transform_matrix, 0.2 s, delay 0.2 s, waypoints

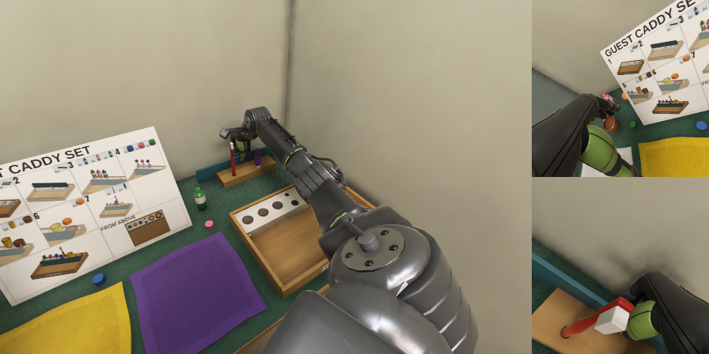R 598 -581 59, 2 0 -100, 95 -32 2, 2, tips 15 37 124, 19 54 126, 3 55 125, -13 54 123, -28 53 109. L 557 90 238, 0 0 -100, -100 0 0, 96, tips 15 12 123, 21 -106 124, 4 -106 125, -13 -107 122, -28 -104 102. Base. Head -52 40. Camera 76 -70 573, 47 -60 -65, -79 -62 0
right matrix: 0.324 0.946 0.016 0.598 0.946 -0.324 -0.001 -0.581 0.004 0.015 -1.000 0.059; gripper: 0.002; thumb: 0.015 0.037 0.124; index: 0.019 0.054 0.126; middle: 0.003 0.055 0.125; ring: -0.013 0.054 0.123; little: -0.028 0.053 0.109
left matrix: 0.001 -1.000 -0.003 0.557 -1.000 -0.001 0.002 0.090 -0.002 0.003 -1.000 0.238; gripper: 0.096; thumb: 0.015 0.012 0.123; index: 0.021 -0.106 0.124; middle: 0.004 -0.106 0.125; ring: -0.013 -0.107 0.122; little: -0.028 -0.104 0.102
base: 0.000 0.000 0.000
head: -0.908 0.699

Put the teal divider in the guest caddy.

right matrix: 0.328 0.944 0.016 0.597 0.945 -0.328 -0.001 -0.582 0.005 0.015 -1.000 0.061; gripper: 0.000; thumb: 0.019 0.068 0.110; index: 0.019 0.037 0.119; middle: 0.004 0.049 0.122; ring: -0.012 0.048 0.120; little: -0.028 0.052 0.109
left matrix: 0.001 -1.000 -0.002 0.557 -1.000 -0.001 0.001 0.090 -0.001 0.002 -1.000 0.238
head: -0.896 0.698
